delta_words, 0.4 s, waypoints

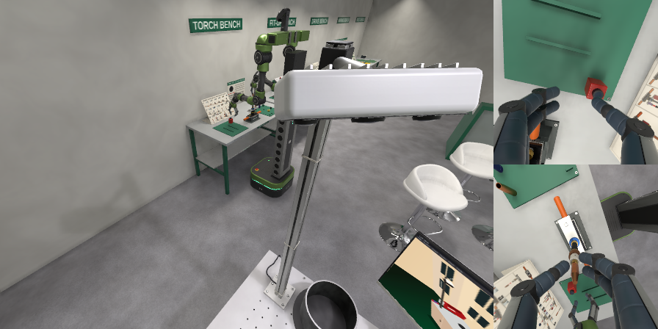R 89 773 2440, 2 100 -1, 53 -2 -85, 15, tips 0 -18 146, 12 13 146, -12 16 147. L -148 953 2285, 1 100 0, -85 1 52, 47, tips 0 32 146, 12 -32 146, -12 -31 146. Base. Camera 1866, 1 59 81, 100 -1 0

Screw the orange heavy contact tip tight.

R left 2 up 1 away 3 tipaway 1 ccw 14 tipleft 1 close 11t500507500i500495500m500493500 L right 0 close 1t500500499i500500500m500500500 B500500500
